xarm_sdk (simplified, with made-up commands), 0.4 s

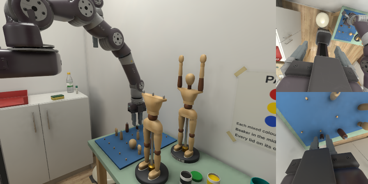R 509 -119 45, 0 0 -100, -98 19 0, 27. L 400 104 490, 0 0 -100, 0 -100 0, 94. Base. Camera 24 -757 400, 60 77 -21, 79 -61 0
right.set_servo_cartesian([509.3, -118.5, 45.2, 180.0, 0.0, -100.8])
right.set_gripper_position(244)
left.set_servo_cartesian([400.3, 104.3, 490.2, -180.0, 0.1, 0.0])
left.set_gripper_position(850)
base.move(0.0, 0.0, 0.0)

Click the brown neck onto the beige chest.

right.set_servo_cartesian([509.5, -117.7, 22.0, 180.1, -0.3, -100.7])
left.set_servo_cartesian([400.6, 104.1, 490.2, -180.0, 0.2, 0.0])
base.move(-0.2, -0.1, 0.0)
